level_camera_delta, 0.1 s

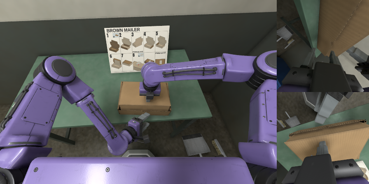R 53 561 301, -1 100 0, -100 -1 3, 0. L 43 615 205, 59 48 64, 2 -81 59, 49. Base. Head 0 58. Camera 1513, 0 85 52, 100 0 0

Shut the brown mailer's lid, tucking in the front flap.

R500510500500500500501 L499496496500500500500 B500500500
